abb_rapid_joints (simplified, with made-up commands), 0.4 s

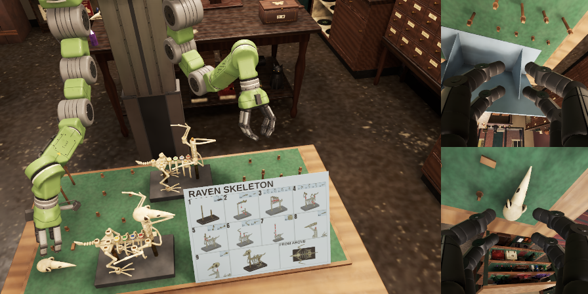R joints 2 27 25 51 132 104 118, 687 -285 123, 27 -27 -92, 88 46 12, 45, tips 19 -31 147, 18 31 147, -18 31 147, -18 -31 147. L joints 31 -19 69 87 134 140 24, 483 400 283, 46 12 -88, -26 97 0, 24, tips 18 20 146, 18 -20 147, -18 -20 146, -18 20 147. Torso joints 843. Base. Camera 1260 201 979, -73 6 -69, 13 99 -4
T_ROB_R: MoveAbsJ [2.1,27.0,24.7,51.3,132.3,103.8,117.8], v10, fine, tool0;
T_ROB_R: g_MoveTo 45.4;
T_ROB_R: Set_thumb [18.8,-30.6,147.0];
T_ROB_R: Set_index [18.4,30.8,146.6];
T_ROB_R: Set_middle [-18.4,30.6,146.7];
T_ROB_R: Set_ring [-18.4,-30.5,147.0];
T_ROB_L: MoveAbsJ [31.0,-19.1,68.9,86.7,133.9,140.1,24.3], v10, fine, tool0;
T_ROB_L: g_MoveTo 24.1;
T_ROB_L: Set_thumb [18.4,20.1,146.4];
T_ROB_L: Set_index [18.4,-20.0,146.9];
T_ROB_L: Set_middle [-18.4,-20.1,146.5];
T_ROB_L: Set_ring [-18.4,19.6,146.6];
Set_torso [842.7];
Set_base [0.0,0.0,0.0];

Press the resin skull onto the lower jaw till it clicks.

T_ROB_R: MoveAbsJ [6.0,39.1,11.7,40.6,137.9,87.5,131.5], v200, fine, tool0;
T_ROB_R: g_MoveTo 45.7;
T_ROB_R: Set_index [18.4,31.4,146.5];
T_ROB_R: Set_middle [-18.4,30.5,146.6];
T_ROB_R: Set_ring [-18.4,-30.6,146.9];
T_ROB_L: MoveAbsJ [31.1,-19.2,69.0,86.8,133.9,140.2,24.2], v10, fine, tool0;
T_ROB_L: g_MoveTo 24.4;
T_ROB_L: Set_index [18.4,-20.1,146.6];
T_ROB_L: Set_ring [-18.4,20.1,146.7];
Set_base [0.1,0.1,0.0];
